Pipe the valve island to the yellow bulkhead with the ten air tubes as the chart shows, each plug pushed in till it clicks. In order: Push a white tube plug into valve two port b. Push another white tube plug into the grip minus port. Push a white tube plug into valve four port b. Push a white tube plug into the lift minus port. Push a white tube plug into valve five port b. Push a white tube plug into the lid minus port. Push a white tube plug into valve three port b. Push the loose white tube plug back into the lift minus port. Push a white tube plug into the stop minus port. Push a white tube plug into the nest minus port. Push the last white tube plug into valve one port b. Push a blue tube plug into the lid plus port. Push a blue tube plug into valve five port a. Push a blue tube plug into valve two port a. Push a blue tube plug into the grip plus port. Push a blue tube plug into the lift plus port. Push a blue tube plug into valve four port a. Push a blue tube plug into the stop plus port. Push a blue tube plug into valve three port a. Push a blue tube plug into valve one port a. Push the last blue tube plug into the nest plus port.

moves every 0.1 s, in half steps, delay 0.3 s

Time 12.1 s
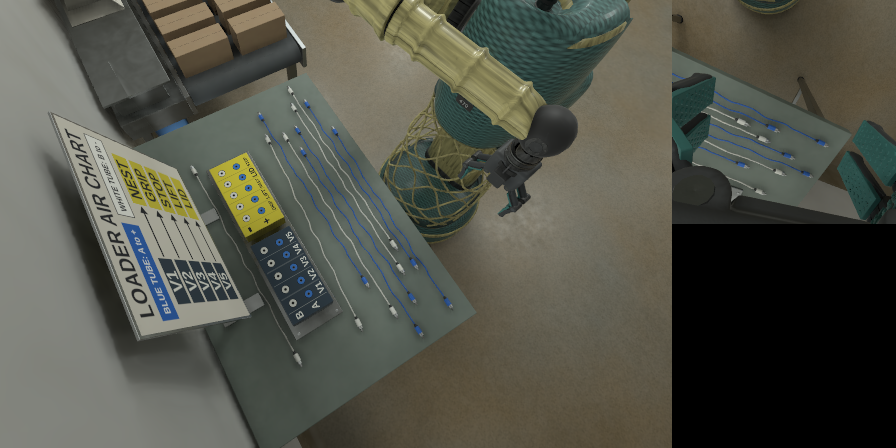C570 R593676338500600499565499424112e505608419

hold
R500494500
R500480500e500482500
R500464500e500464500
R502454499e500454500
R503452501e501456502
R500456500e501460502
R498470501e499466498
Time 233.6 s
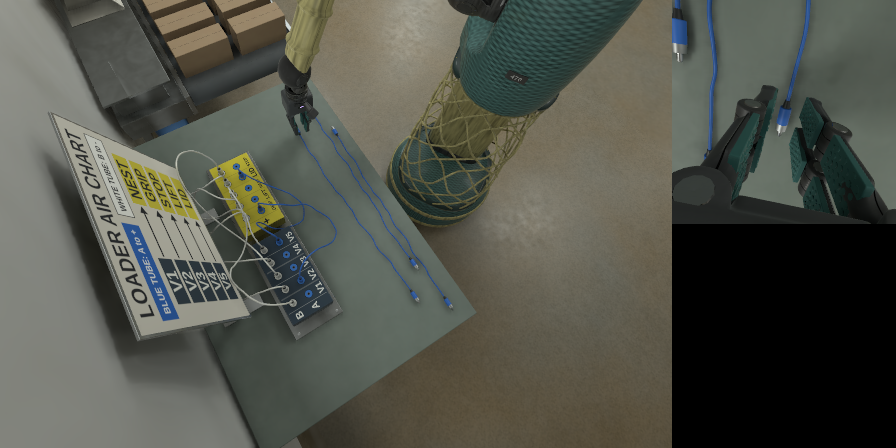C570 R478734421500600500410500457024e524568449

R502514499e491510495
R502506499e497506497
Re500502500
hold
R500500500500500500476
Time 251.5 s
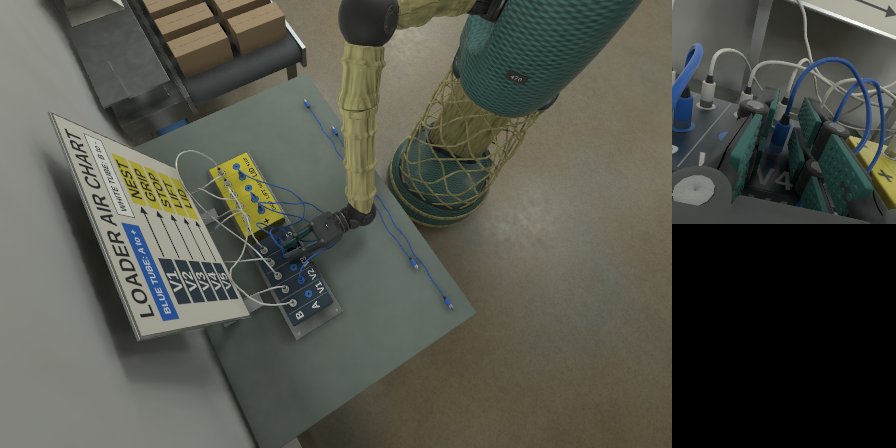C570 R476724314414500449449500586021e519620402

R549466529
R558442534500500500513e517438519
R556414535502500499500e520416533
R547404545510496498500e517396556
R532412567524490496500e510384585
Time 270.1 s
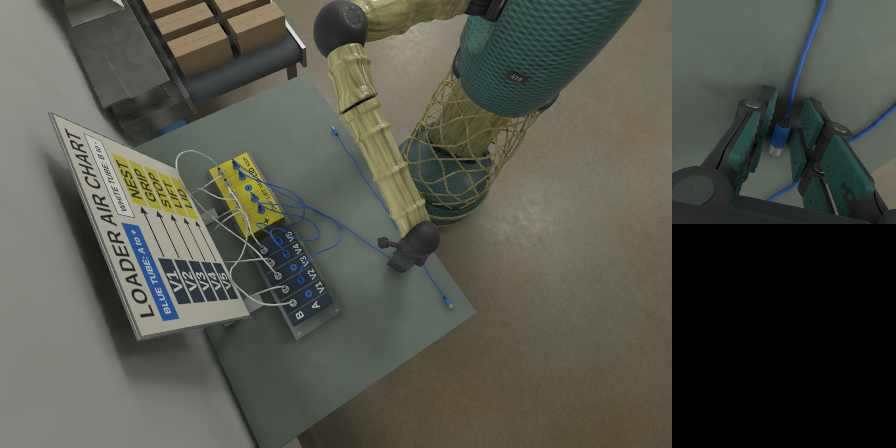C570 R554741311500600500554500584024e506635409

hold
hold
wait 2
R500488500
R500472500
R500448500499496507500
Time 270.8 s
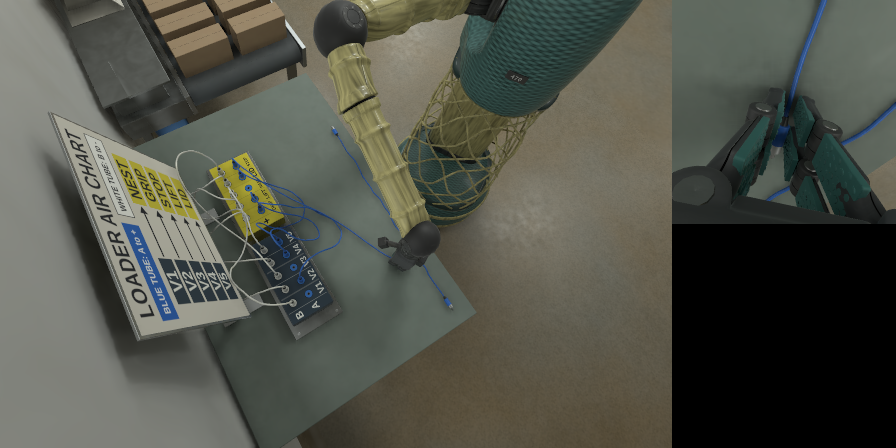C570 R554741311500600500554500584012e506635409

R494432500499492513500
R480418498499488524500
R464412496497484534500
R441416494497478545500
R420424495500474552500e533430506
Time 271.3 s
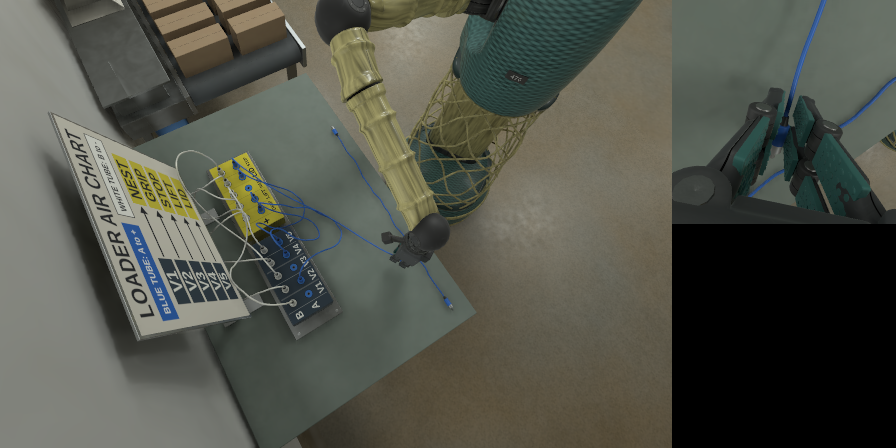C570 R553729311493600499550504586012e507628410

R407440491499474555500e528444505
R398452489499474555500
R397458492500474556500
R398460491500474556500
R398462491500474556500
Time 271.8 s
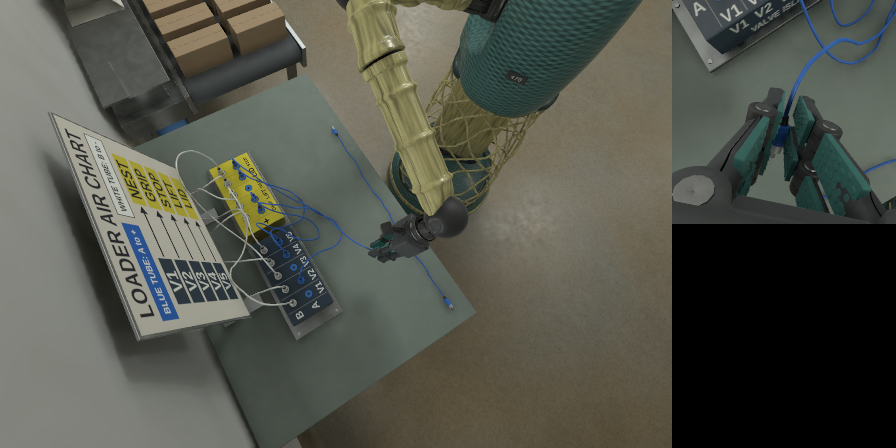C570 R533709309452587491524523595012e514609413

R398462491500474556500
R397462492502474556500
R397462492502474556500
R392470491502474556500
R394486490504474555500
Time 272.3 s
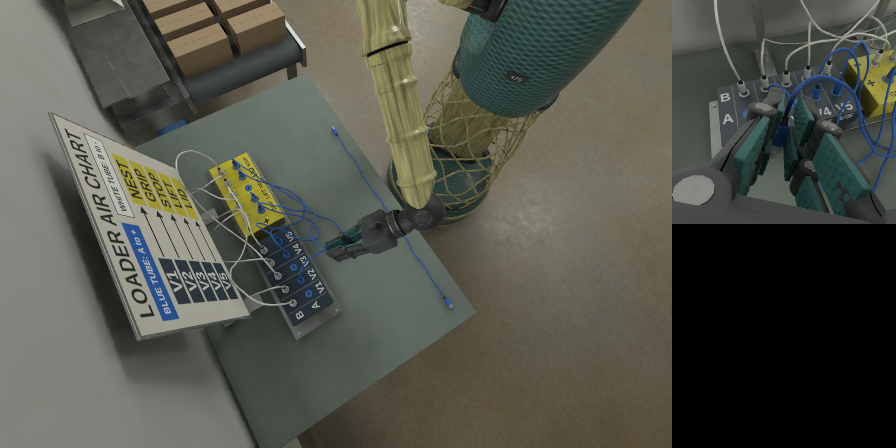C570 R504698307419553475487525596012e520599414

R416528492504474550500
R446570495503476544500
R478590499503480533500e503570446
R503590501501486523500e509566449
R517572504501494513500
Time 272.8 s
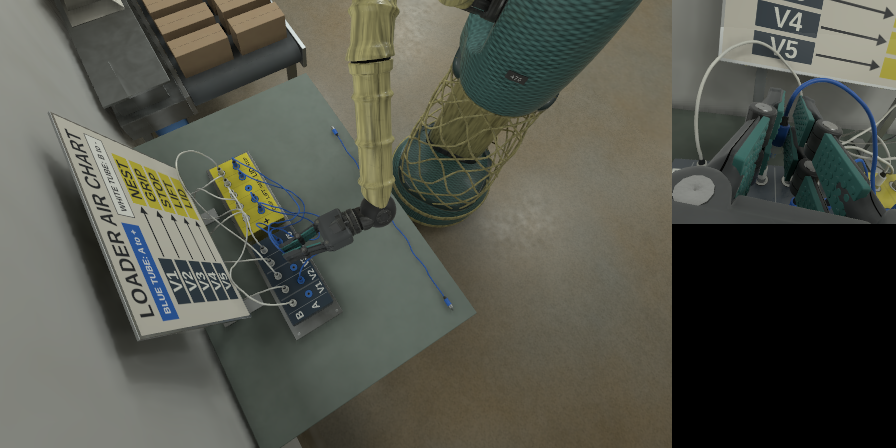C570 R478698305411512456457508590012e521601412

R523554503
R520532502
R516518502
hold
R504502500
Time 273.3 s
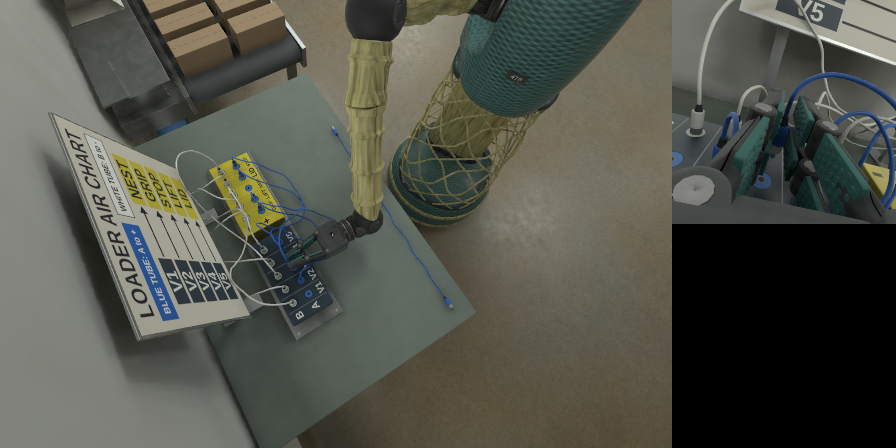C570 R480717305414500449449500586012e522616401

hold
hold
R500506500
R500512500
R500514500
R502514499
